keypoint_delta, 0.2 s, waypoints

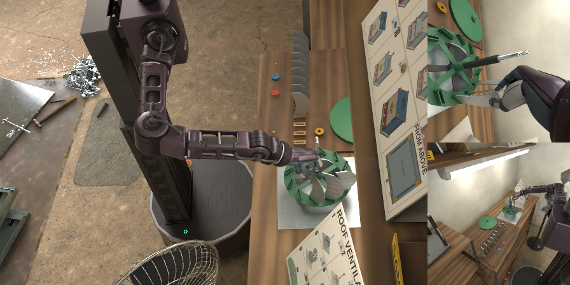R 68 1156 772, 34 86 -38, 85 -11 51, 7, tips 13 25 104, 13 54 105, 6 35 61, -8 34 55, -18 34 49. Base. Camera 1356, -14 77 62, 98 18 0

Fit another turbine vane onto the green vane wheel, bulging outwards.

R495479505500501500506500506t500499500i500501500m500501501r500500500l501500500
